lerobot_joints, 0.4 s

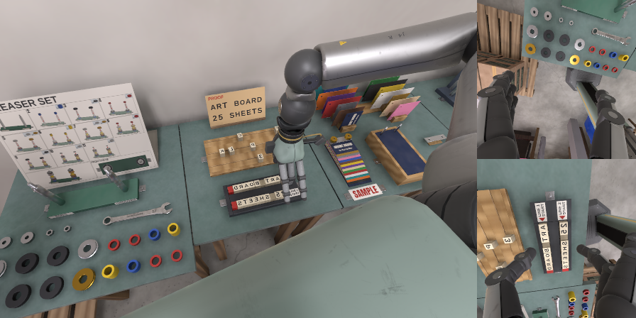R joints 104 59 -117 130 -75 1 -12, 373 -274 961, -7 1 -100, -98 17 7, 66, tips 0 -43 145, 23 102 129, 0 41 147, -23 103 129. L joints 11 129 -5 127 -71 35 -143, 347 443 1177, 0 0 -100, 0 -100 0, 126, tips 0 76 145, 23 -74 147, 0 -74 147, -23 -74 147. Torso joints 799. Base. Head -23 56. Camera 118 -28 1513, 51 -22 -83, -39 -92 0
{"right_j1.pos": 104.2, "right_j2.pos": 59.1, "right_j3.pos": -116.6, "right_j4.pos": 130.0, "right_j5.pos": -75.1, "right_j6.pos": 0.6, "right_j7.pos": -11.8, "right_grip.pos": 53, "right_thumb_x.pos": 0.0, "right_thumb_y.pos": -43.0, "right_thumb_z.pos": 144.7, "right_index_x.pos": 23.0, "right_index_y.pos": 102.4, "right_index_z.pos": 129.3, "right_middle_x.pos": 0.0, "right_middle_y.pos": 40.9, "right_middle_z.pos": 146.5, "right_ring_x.pos": -23.0, "right_ring_y.pos": 102.5, "right_ring_z.pos": 129.2, "left_j1.pos": 10.9, "left_j2.pos": 128.9, "left_j3.pos": -4.5, "left_j4.pos": 126.8, "left_j5.pos": -71.0, "left_j6.pos": 34.9, "left_j7.pos": -142.7, "left_grip.pos": 100, "left_thumb_x.pos": 0.0, "left_thumb_y.pos": 75.7, "left_thumb_z.pos": 144.9, "left_index_x.pos": 23.0, "left_index_y.pos": -74.1, "left_index_z.pos": 146.5, "left_middle_x.pos": 0.0, "left_middle_y.pos": -74.1, "left_middle_z.pos": 146.5, "left_ring_x.pos": -23.0, "left_ring_y.pos": -74.1, "left_ring_z.pos": 146.5, "t1.pos": 798.7, "forward.pos": 0.0, "left.pos": 0.0, "turn_left.pos": 0.0, "pan.pos": -23.1, "tilt.pos": 56.0}

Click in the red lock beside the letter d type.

{"right_j1.pos": 104.3, "right_j2.pos": 59.1, "right_j3.pos": -116.7, "right_j4.pos": 130.0, "right_j5.pos": -75.6, "right_j6.pos": 0.7, "right_j7.pos": -11.7, "right_grip.pos": 53, "right_thumb_x.pos": 0.0, "right_thumb_y.pos": -43.1, "right_thumb_z.pos": 144.6, "right_index_x.pos": 23.0, "right_index_y.pos": 101.9, "right_index_z.pos": 129.4, "right_middle_x.pos": 0.0, "right_middle_y.pos": 41.3, "right_middle_z.pos": 146.8, "right_ring_x.pos": -23.0, "right_ring_y.pos": 102.6, "right_ring_z.pos": 129.1, "left_j1.pos": 10.9, "left_j2.pos": 128.9, "left_j3.pos": -4.5, "left_j4.pos": 126.9, "left_j5.pos": -71.0, "left_j6.pos": 34.8, "left_j7.pos": -142.7, "left_grip.pos": 100, "left_thumb_x.pos": 0.0, "left_thumb_y.pos": 75.7, "left_thumb_z.pos": 144.9, "left_index_x.pos": 23.0, "left_index_y.pos": -74.1, "left_index_z.pos": 146.5, "left_middle_x.pos": 0.0, "left_middle_y.pos": -74.1, "left_middle_z.pos": 146.5, "left_ring_x.pos": -23.0, "left_ring_y.pos": -74.1, "left_ring_z.pos": 146.5, "t1.pos": 798.7, "forward.pos": -0.1, "left.pos": -0.1, "turn_left.pos": 0.0, "pan.pos": -22.9, "tilt.pos": 56.0}
